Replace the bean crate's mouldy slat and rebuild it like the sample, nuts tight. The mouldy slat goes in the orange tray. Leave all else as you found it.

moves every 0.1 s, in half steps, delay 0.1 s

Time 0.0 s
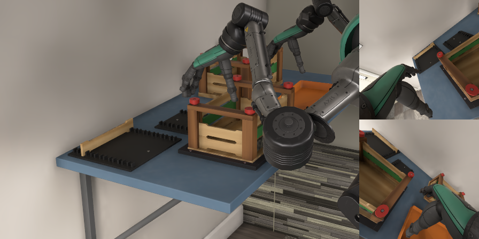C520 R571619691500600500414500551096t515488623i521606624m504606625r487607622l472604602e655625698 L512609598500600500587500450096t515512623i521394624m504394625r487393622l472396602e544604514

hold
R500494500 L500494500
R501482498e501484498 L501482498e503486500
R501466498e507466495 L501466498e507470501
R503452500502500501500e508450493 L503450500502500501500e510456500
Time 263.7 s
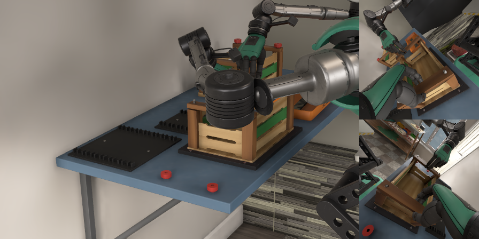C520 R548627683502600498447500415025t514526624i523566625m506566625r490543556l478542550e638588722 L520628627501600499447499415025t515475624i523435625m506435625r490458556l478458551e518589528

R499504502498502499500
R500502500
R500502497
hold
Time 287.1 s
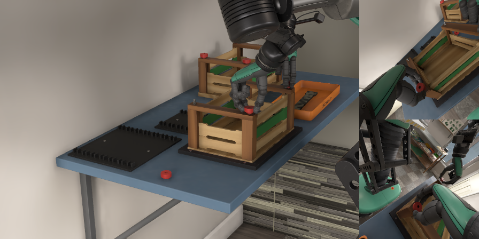C520 R571624669500600501475501403019t515531624i524564625m506565625r491540559l479539554e644544716 L537625615500600499570499428019t517470624i523437624m506436624r491460559l479460554e526546525

R498498499500584500500r499501498l500501499 L497500500500586500500e513462464
R498500499500576500500 L499500502500576500500
R498498499500564500500 L497498500501566498500m500510496r499499499l500499499
R498498499500554500500t503522492r500501499l500501499e525510497 L496498502501556498500
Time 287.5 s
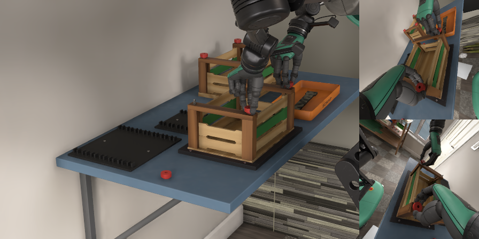C520 R571624669500600500424500435019t515530624i524563625m506564625r490540557l479540552e657541717 L538625615500600499516499401019t516470624i523437625m506435625r491459558l478459552e529539517

R498498499500548500500 L497500503501548498500
R498498499500548500500e522526498 L496498502500546500500t499479492r500499499l500500499e486460533
R498500499501550498500r500502499l500501499e521536496 L496498502500548500500e493494518
R498500499501554498500e515542494 L497498503500556500500e493534502
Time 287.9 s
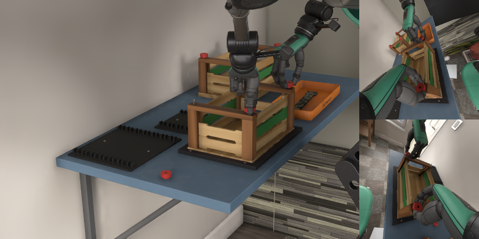C520 R571624669500600500406500465019t515530624i524563625m506564625r490541557l478541551e662544716 L537624616500600500481500402019t517470624i523437625m506436624r490458557l478458551e528530522

R497500500501560498500 L497498503501562498500e496556502
R497500500503564500500e494536495 L497498503501564498500e491558508
R497498500503576500500 L497498503501576498500
R499500502501596498500 L497500503500596500500
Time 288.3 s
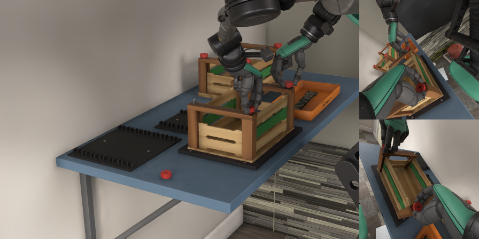C520 R571624669500600500400500508019t515530624i524563625m506564625r490543556l478542551e663552715 L537625615499600500441500419019t517470624i523437625m506436624r490458556l478458551e527539523

R497500503501610498500 L499498504500610500500
R499500502501614498500e395558480 L499498504500614497500e482514596
R499500502504616498500e385552471 L500498503498614499500
R499498502504614498500 L500498503500614500500
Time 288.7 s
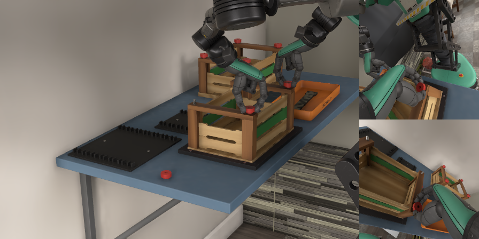C520 R570624669499600499434500575019t515530624i524563625m506564625r490543556l478542551e649562713 L537625615500600501401500484019t517469624i523436625m506435625r490458556l478458551e523544538

R498498499503602497500e406536460 L499498502500602500500t498480493i499509498r500499499e498498588
R500500497501586496500e408480477 L500498503497586500500
R500498500503558497500e428454491 L500496503499556502500
R500498500503526497500 L502498501499526502500
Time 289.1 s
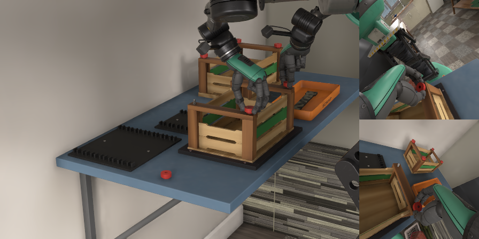C520 R570624669499600500496500600018t514531624i524563625m506565625r490543556l478542551e629567707 L537625616500600501413500550019t516469624i524436625m506435625r490457556l478458551e522544555

hold
R502498501
Rt504520493 Lt498481493
R502496501500500497500t502510497i499496499m500495498e496492502 L502496501t499491497i500504499m500505498
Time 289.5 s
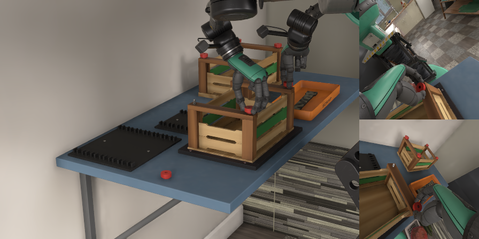C520 R570624669499600500502500600019t514531624i524563625m506565625r490543556l478542551e625564706 L537625616500600500416500555019t516469624i524437625m506435625r490457556l478458551e522543558

R503496503498500496500t499500500i500501500m500501500e495484503 Lt500501500i500499500m500500501
R503496503500494497500t499499500e497476507 L503496503500492500500m500499500
R503496503498482499500t499499500i500502500m500502500e502474510 L503496503500482500500t500501500i499498500m500498500
R503498503498454499500t500499499i500502500m500502500 L503498500500454500500t500502500i500498500m500498499
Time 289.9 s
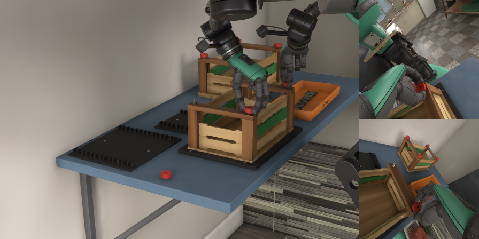C520 R570623669501600500501500600022t515528624i524565625m506566625r490543556l478542551e624561707 L537624616500600500415500553022t516471624i524435625m506434626r490457556l478458551e522543558

R503500503497418500500t500498499i500503500m500504500e552460531 L501500498500418500500t500503500i500498500m500497500
R503500500497394500500t500494500i500505500m500505500r500498503l500499501 L501498498500394500500t500507500i500494500m500495500r500501502l500501501
R501498498497388500500t499494500i500505500r500498506l501498506 L501498498500386500500t499507500i500495500r500502506l501502505e508496401
R503498497496386502500r500499505l500499504 L501500498500386500500t499504500r500502504l501501504
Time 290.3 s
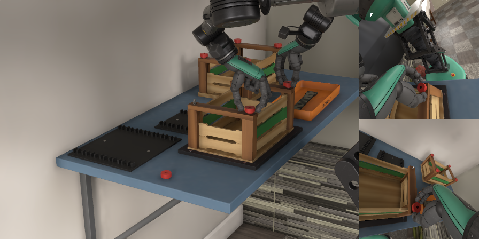C520 R570623669502600500451501587029t515525624i524568625m506570625r490542556l478541551e634553713 L537624616500600500400500504029t516475624i524431625m506430625r490457556l478459551e522544546

R501498498496386502500t500499500m500501500r500499503l500499503 L498500499503386500500r500501507l501501506e521484404
R503498500497392503500r500500502l501498503 L498498499503392500500
R503498500496402502500r500500502l501498503 L500498500502402501500r500500504l500501504
R503500500496410502500r500500502 L501500498500412500500r500500502l500500502
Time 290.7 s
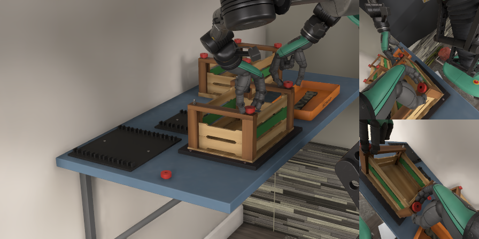C520 R571623669502600500403502525036t514521624i524571625m506572625r490540562l478539556e655545717 L537624616500600500428500430036t515479624i524428625m506428625r490459563l479461557e525541527

R499500502496422502500r500500502 L501500498500422500500
R497500500496432502500r500500502l500501501e497468500 L503500500501430498500r500500501e515502466
R497498500496436502500r500500502 L503498503503436500500e518528468
R497498503499438502500i500501500l500501501e479476501 L500498500502436501500
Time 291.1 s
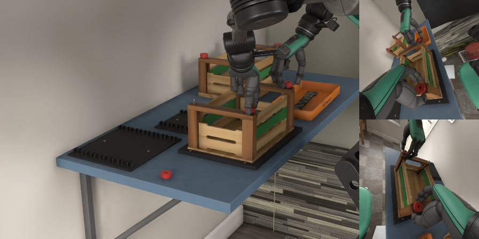C520 R571623669502600500405502468036t514521624i524572625m506572625r490540564l479538558e660540717 L537624616500600500478500402036t515479624i524428625m506428625r490459565l479461559e529539518

R497498503499438502500e484506500 L498500499500436500500
R500500500499436502500e489526501 L499500502500436500500
R501500498497434500500e484538500 L499500502502434501500
R502500501497420500500 L499498502502420501500
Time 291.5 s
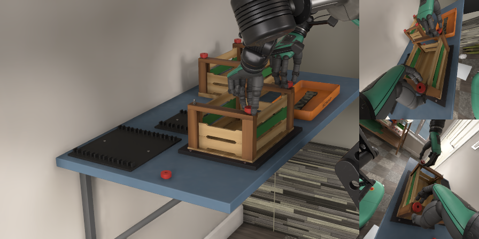C520 R571623670501600500433501426036t515521624i524572625m506572625r490540566l479539559e656540717 L538624616501600500528499404036t515479624i524428625m506428625r490459566l479461559e531545514

R500500500497402500500 L499498502502400501500
R498498499496390502500 L499500502502388501500
R498498499496386502500 L499500502500386500500
R500500500499386502500 L499500502500386500500e479554609
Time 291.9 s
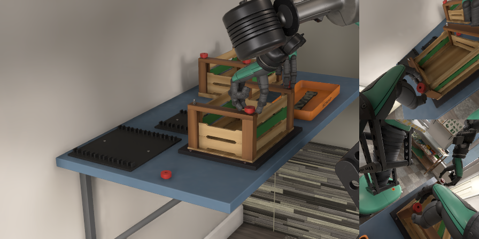C520 R571623670501600500497500400036t515521624i524572625m506572625r490540566l479539559e645546716 L537624616500600501584500446036t515479624i524428625m506428625r490459566l479461559e528554522

R500500500499386502500 L500500500500386500500
R502500501499388502500e407498466 L503500500498388499500e501552604
R500500500500392500500 L503500500497392497500e496518600
R499500502503426500500 L503500500497426500500e492488573
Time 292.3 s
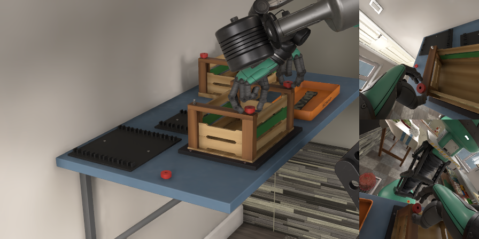C520 R571623669501600498571498429036t515521624i524572625m506572625r490540566l479539559e626548711 L537624616501600502597499525036t515479624i524428625m506428625r490459566l479461559e526565543

R499500502503468500500 L500498500497468500500
hold
hold
R502500501
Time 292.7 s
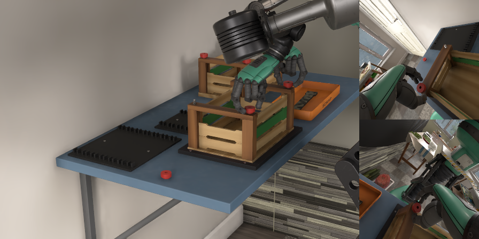C520 R571623669501600499585499448036t515521624i524572625m506572625r490540566l479539559e619547707 L537624616500600501588500547036t515479624i524428625m506428625r490459566l479461559e526564552

hold
hold
R500502500
hold
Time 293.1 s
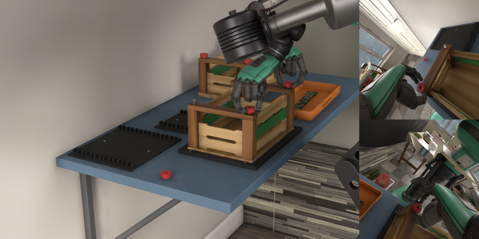C520 R571623669501600500585499447036t515521624i524572625m506572625r490540566l479539559e619547707 L537624616500600500588500547036t515479624i524428625m506428625r490459566l479461559e526564552

hold
hold
Rt500504500i500497500m500496500 L500502500t500497500i500505500m500504500e497492503
R497500500t500509500i500491500m500490500 L498504499t500491500i500510500m500510500e496488505
Rt500511500i500489500m500489500 Lt500489500i500511500m500511500
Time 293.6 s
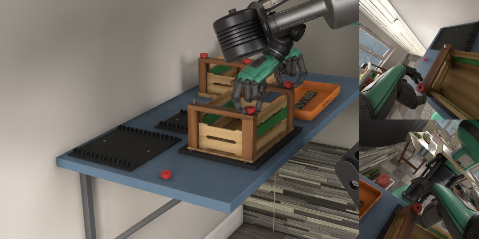C520 R571624669501600500585499447033t515523624i524571625m506570625r490540566l479539559e619547707 L537625616500600500589500547032t515477624i524430626m506430625r490459566l479461559e525563553

R500500500500504500500t501501500i499500500m500499500 L501500498500504500500t500491500i500506500m500505500
R500500500500526500500t501506498i499500499m500497498r500500499l500500499 L501500498500528500500t500501500i500502500e493474489
R500500500500554500500t502515495i499496498m500493496r500500497l501500497 L500500500500556500500t501493498i499506498m500504498r500500499l500500499
R500500500501584498500t502521493i499491498m499490496 L500500500499584502500t502484494i498510496m499509496r500500497l500500497
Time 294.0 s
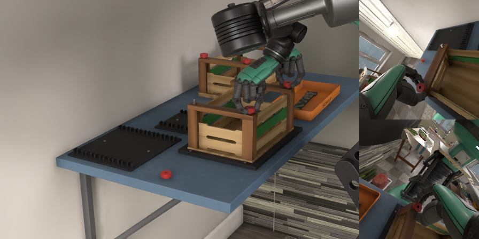C520 R570624669501600500578499437022t515529624i523566624m506566625r490540565l478539559e620547708 L537625616500600500594500534022t515473625i524436626m506436625r490459566l479461559e524560552

R501498498503604500500i499492498m499490496r500500497e579498533 L502500501499602502500t502476492i498512496m499510496l501500497
R503498500503612500500t502520494i499491498m499488496r500500497l501500498 L501498498500612500500r500500497
R501498498502612501500l500500498 L501498498500614500500i498513496m500510496r500500497l501499498
R501498498500612500500t502521493r500500497l500500498e599488521 L501498498500614500500l501499498
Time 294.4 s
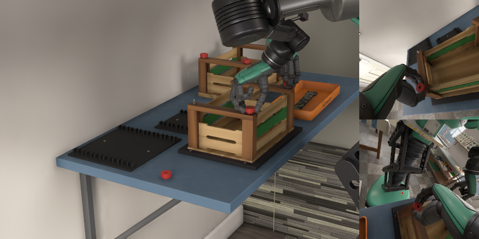C520 R570624670502600500515500401019t515531623i524564624m505565625r491540561l479539555e635548714 L537625616500600500592499462018t516471624i524437625m505438625r490459562l479461556e524551537

R501498498501610498500r500500497l500500498 L500498500500610500500r500500497l500500498
R500500500503600500500 L500498500500600500500r500500497l500500498
R500500500503588500500i498491497r499501498l500501498 L500498497501590498500e516462464
R500498500502578501500 L500498500501580498500r500499497l500499498
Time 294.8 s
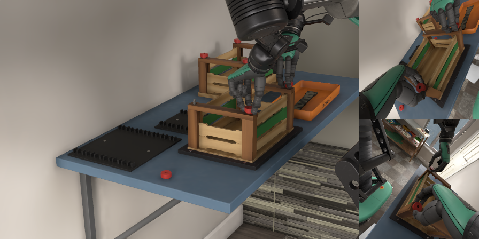C520 R570624670502600500443501418018t515531624i524564625m505564625r491540558l479539553e653545717 L538625616500600499541499409018t516471624i525438625m506438625r490459559l479460554e529544518

R500498500500566500500 L497498500501564498500
R498498499500556500500r500501499l500501499 L497498500498554499500
R498500499501550498500e520514498 L497498500498550499500t501478492r499499499l500499499
R500500500501550498500 L497498500500550500500t500482494i497510496m500508497e491470531
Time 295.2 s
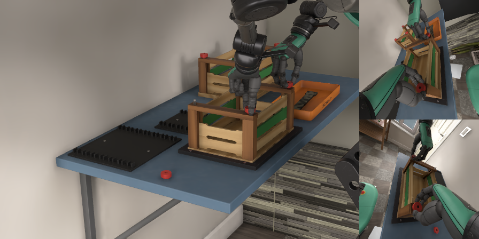C520 R570624670501600499413501451018t515530624i524564624m505563625r490541557l478541552e661544716 L538625616500600500496500400018t516471624i525438625m506438625r491459557l479459552e529535519

R500500500503554500500r500501499l500501499e508510499 L497498503500552500500t499485496i498509497m500506498r499499499l500499499e493508512
R500500500503558500500 L499498502500558500500t500482494i498510496m500507497r500499499e497544500
R500500500501562498500 L499498502500564500500t500479493i498511496m500508497e496554502
R500500500501566498500 L500498500500568500500t500477492i497512496m500509496
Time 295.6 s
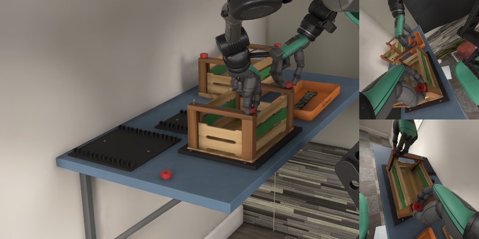C520 R570624669501600500401501489018t515531624i524564624m505564625r490542556l478542551e662547716 L537625616500600500458500409018t516471624i525438625m506438625r490457556l478458551e527535522

R499500502503584500500 L499498502500584500500
R499500502504602498500 L499498502500604500500
R499500502504612498500 L500496503501614498500i498513496e477518589
R499500504503614500500 L500498503498616499500
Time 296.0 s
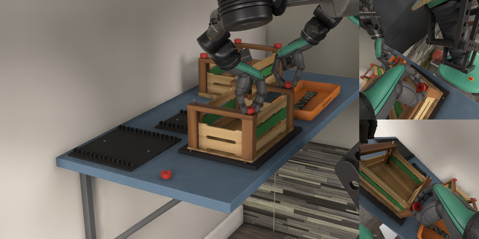C520 R570624669501600500414501550018t515531624i524564624m505563625r490542556l478542551e654553716 L537625615499600501412500452018t516471624i524437625m505438625r490457556l478458551e524543530

R499498504503614500500 L500498503497614500500e487504602
R500500503503610497500 L500498503497612500500
R500500503503594497500e421534462 L500498503499598502500e500496582
R499500502503574497500t501521492r500501500e430494475 L502498501499576502500
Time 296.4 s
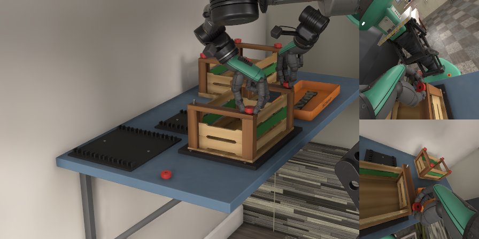C520 R570624669500600499476501597018t515530624i524564624m505563625r490542556l478542551e634565709 L537625616500600501405500530018t516471624i524437626m505438625r490457556l478458551e521544550

R499498502503544497500e453476491 L500496500499544502500
R500498503 Lt499478492
hold
L502498501t498485496i498510497m501506498
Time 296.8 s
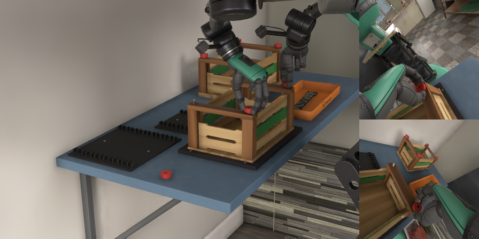C520 R570624669501600500502500600018t514530624i524563624m505563625r490543556l478542551e625564706 L537625616500600501416500554018t515470624i524438626m505438625r490457556l478458551e522543558

hold
hold
Rt501511497i499495499m501495498 L500496500t499492498i499505499m500504499
R500498503500498500500t500499500i500499500m500499500e496482505 L500496500500498500500t501500500i499500500m499500500
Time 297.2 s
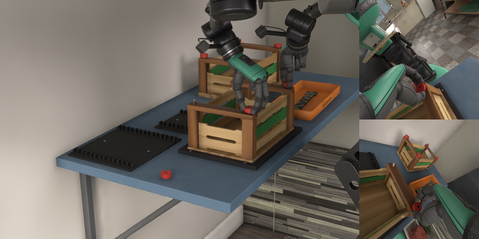C520 R570624669501600500502500600018t514530624i524563624m505563625r490543556l478542551e625564706 L537625616500600500416500554019t514471624i525437626m506437625r490457556l478458551e522543558

R502498501500488500500i500501500m500501500e497470510 L500496500500490500500t501500500i500499500m499499500
R502498501497472500500t500499500i500502500m499502500 L500498500500474500500t501501499i500499499m500499499
R502498501496438499500t500499500i500503500m500503500 L500500500500438500500t500502499i500499499m500498499
R502498501497408500500t500499500i500503500m500503500e561454536 L501498498500406500500i500498499m500498499e502502424
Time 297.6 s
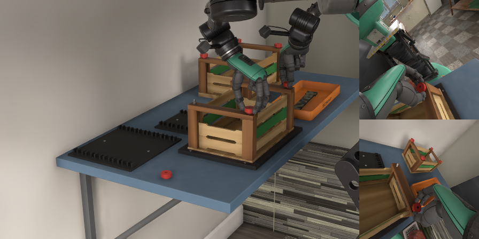C520 R570623669501600499488501599023t515527624i524565625m505565625r490543556l478542551e625560708 L537624616500600500409500542023t515473624i525435626m506435625r490457556l478458551e522543556

R501500498497390500500t499495500i500506501m500506500r500498503l500499503 L501498498500390500500t500507500i499491500m500492500r500500503l500502503
R501500498497386500500t499495500m501505500r500497504 L501498498500386500500t500505501i499492500r500501503l500501503e511494401
R503498500496386502500t499495500m501504500r500498507l501498506 L501500498501386498500i499495500m500495500r500502507l501502506
R503498500496388502500t500498500i500502500l500499503 L500500500501388498500r500501504l500500504e523488408
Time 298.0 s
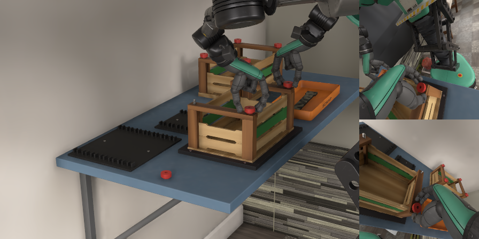C520 R570623669502600500422502562034t515522624i524571625m506571625r490541559l478541553e641550715 L537624616499600499406499465036t515478624i524427625m506428625r490458558l478459553e522543539

R503498500496396502500r500500504 L501500498500396500500i500501500l500500503
R501500498496404502500t501501500l500500502 L501498498502406501500r500500502l500500502
R500500500496414502500r500500502 L501500498502416501500e518476455
R499498502496426502500r500500502 L502500501502426501500r500500502e515486466
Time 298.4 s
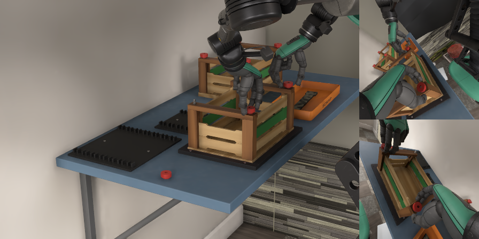C520 R571624669503600500400503494036t515521624i524572625m506572625r490540564l478540557e658544717 L537624615500600499453499412037t515479625i524428625m506427625r490459563l478460558e527541522

R499498502496434502500l501500502 L502498501501434498500r500500502l501500501e516512467
R499498502496436502500 L503498500501436498500e518530468
R497498500497438503500e482490501 L501500498500436500500l500501501
R497498500499438502500l500499501e486512502 L500500500502436501500r500501501l500501501
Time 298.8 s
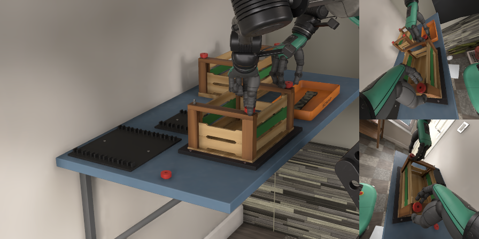C520 R571623670502600500414502448036t515521624i524572625m506572625r490540566l479540559e658538717 L538624615501600500499500400036t515479625i524428625m506427625r490459565l479460559e530542515

R500500500499436502500e483534499 L499500502502436501500
R502500501497430500500e480540499 L499500502502430501500
R502500501497412500500 L499498502502412501500
R500500500496396502500 L499500502500394500500
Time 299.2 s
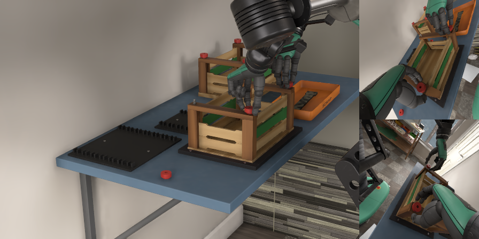C520 R571624670502600500448501414036t515521624i524572625m506572625r490540566l479539560e654543717 L537624615500600500546500411036t515479625i524428625m506427625r490460566l478461560e531547514

R498498499496388502500 L496498502500386500500
R498500499497386500500e403512481 L499500502500386500500e473550604
R498500499499386502500 L500500500500386500500
R499498502499386502500e403500468 L500500500500386500500
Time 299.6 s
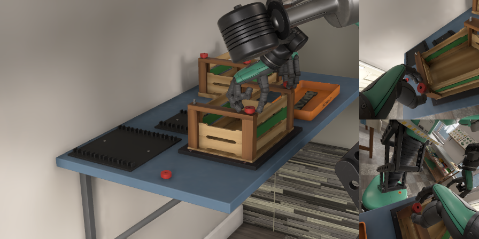C520 R570624669501600499526499403036t515521624i524572625m506572625r490540566l479539560e638548714 L537624616501600501596500473036t515479625i524428625m506427625r490460566l478461560e527557529

R502500501500388500500 L503500500498388499500e502548599
R499500502502404501500 L503500500496404499500e497510590
R499500502502444501500 L502500501497444500500
R500500503503480500500 Le495488522
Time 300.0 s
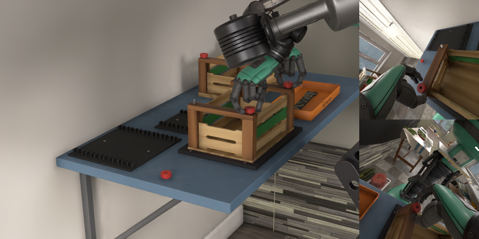C520 R570623669501600499580498441036t515521624i524572625m506572625r490540566l479539560e620548708 L537625615500600501592499539036t515479625i524428625m506427625r490460566l478461560e526565549

hold
hold
R501502498502500501500t500503500i500496500m500496500 L501500498t500495500i500503500m501503500
R501504498502500504500t500509500i500490500m500491500 L501504498t500490500i500509500m501509500e497492503
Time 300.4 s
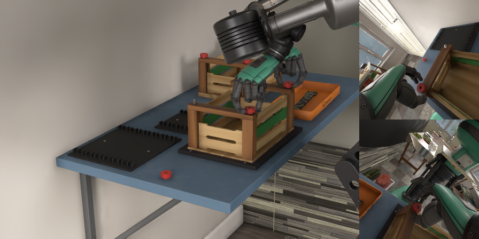C520 R570623669501600500585499448036t515521624i524572625m506572625r490540566l479539560e618548707 L537624616500600501589500546036t515479625i524428625m506427625r490460566l478461560e525564552

Ri500491500 Lt500489500i500511500m500511500e496490505
R502500501500506500500t500506499i499497499m500497499r500500499l500500499 L502500501498504499500t501497499i500501500m500501500
R501500498500528500500t501513496i499496498m500495497r500500497l501500498 L500498500498528499500t501491497i499501499m500500499r500500498l501500498e493476489
R501500498500554500500t502522493i498492497m500491496l501500497 L498500499500556500500t502483494i499505497m500504497r500500497
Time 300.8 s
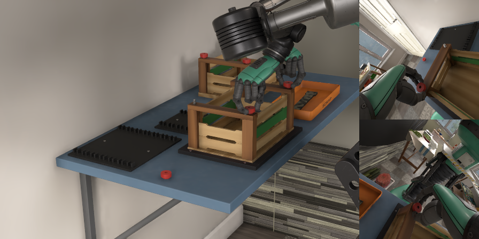C520 R571624669500600500583500445022t515527624i523564625m506565625r490540566l478539559e619548708 L537625616500600500590500543023t515472625i524434626m506434625r490460566l478461560e525562552

R501500498500582500500t502522492i499491497r500500497 L500500497500584503500t502478492i499509497m499508496l501500497e490452443
R500498500500604500500t503521493i499490497m499489496r500500497l501500497 L500498497499602502500r500500497l501500497
R500498500500612500500r500500497e593494531 L498498499499612502500t502478493i499510498m500508498r500500497
R500498500500608500500m499488496r500500497l501501498 L498498499500610500500r500500497l501500498
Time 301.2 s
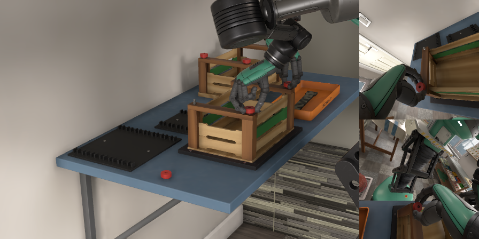C520 R571624669500600501535500406019t515531623i524563624m506565625r490540562l479539556e631549712 L538625615500600499598499482019t515469623i524435625m506435624r490460562l479461556e523553542

R500498500500584500500r500500497l500500498 L498496499502584501500r500500497l500500498
R500498500499558502500 L499498502502556501500i498510497l500500498
R500498500499542502500t502521493m500489496r500501497l500500498 L499498502502542501500r500499497l500500498
R500498500500538500500e530490504 L499498502500538500500
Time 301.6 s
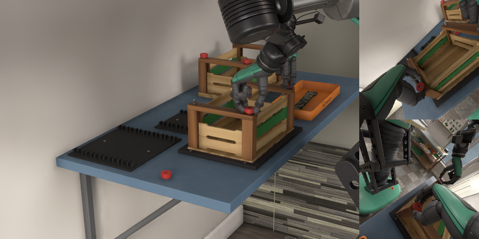C520 R571624669500600500481500402018t516530624i524563624m505564625r491540559l479539554e646548716 L538625615500600500575500433019t516469624i524435625m506435625r491460559l479461554e526547525

R500498500500536500500 L499498502500538500500
R500498500500540500500r499501499l500501499 L499498502501542498500r499499499l500499499
R500500500503556500500 L500500500500556500500
R499500502503570500500 L500500500498572499500
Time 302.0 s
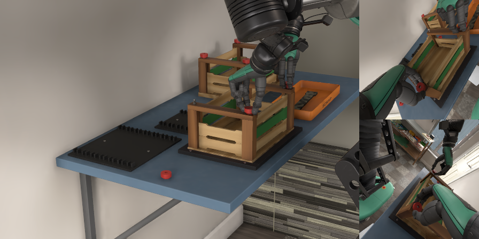C520 R571624669500600500458500409018t516530624i524563624m506564625r490541557l479540552e652546716 L538625615500600500556500417019t516470624i523435625m506436625r490459557l479461552e529544519

R502500501500574500500t501521493r500501499l500501499 L502500501498576499500t501481493i499509497m499506497r500499499l500499499e501460493
R500500500500566500500 L500498503500566500500t501479493i499510497m499508497
R500500500500556500500 L500498503500556500500r500498499l500499499
R500498500500552500500e524518496 L499498502500552500500t501479492
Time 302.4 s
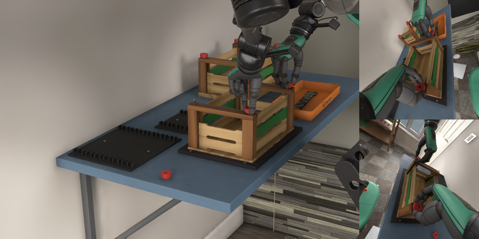C520 R571624669500600501417501444018t515530624i524562624m506564625r490542556l478541551e660544716 L538625615500600500504500400019t515469624i524435625m506436624r490458556l478459551e529537517

R500500500500552500500e522530495 L499498502500550500500l500499500e489474527
R500500500500554500500e518534494 L497498503500554500500e494512513
R500500500501558498500 L500498503500560500500e496544505
R500500500501562498500 L500498503501564498500e495550506
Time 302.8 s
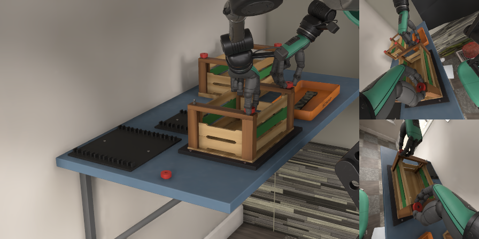C520 R571624669500600500402500478018t515530624i524563624m506564625r490542556l478541551e665549715 L537625615500600500468500405019t516470624i524435625m506436624r490457556l478458551e527533521

R499500502501568498500 L500498503498570499500
R500500503501586498500 L502498501498588499500
R500500503503604500500 L503498503500604500500
R499500502503614500500 L503498503500614500500
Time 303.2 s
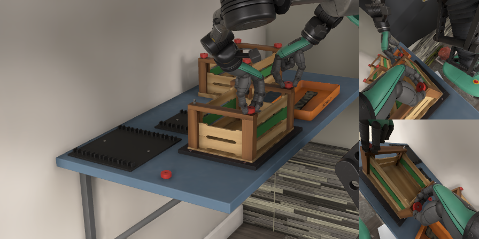C520 R571624669500600500406500533018t515530624i524563624m506564625r490542556l478541551e661555715 L537625615500600500422500437019t516469624i524435625m506436624r490457556l478458551e525541527

R499500502503616500500 L502498501498616499500e481510600
R500500503501614498500 L502498501498616499500
R500500503501610498500e406556455 L503496503497612500500e493500597
R501500498503594497500e400496474 L504498501497596500500
